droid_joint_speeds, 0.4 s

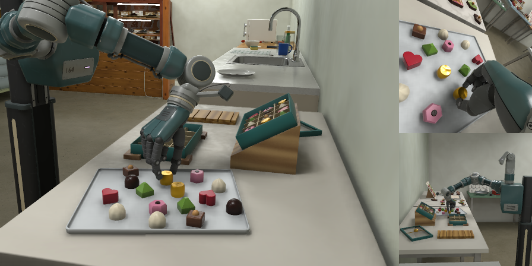R joints 106 30 -126 78 -90 97 -32, 589 -256 32, 1 -1 -100, -26 -97 1, 13, tips 15 27 125, 15 66 125, 6 43 73, -10 40 65, -21 39 59. Torso joints 637. Base. Camera 992 -927 352, -42 86 -29, 90 44 3

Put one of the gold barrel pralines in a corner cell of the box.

[0.04, 0.01, 0.01, 0.01, 0.01, 0.04, -0.02, 1.00, 0.000, 0.006, 0.000, 0.002, -0.005, 0.000, 0.000, 0.000, -0.006, 0.000, 0.000, -0.003, 0.000, 0.000, -0.003, 0.000, 0.000, 0.000, 0.000]
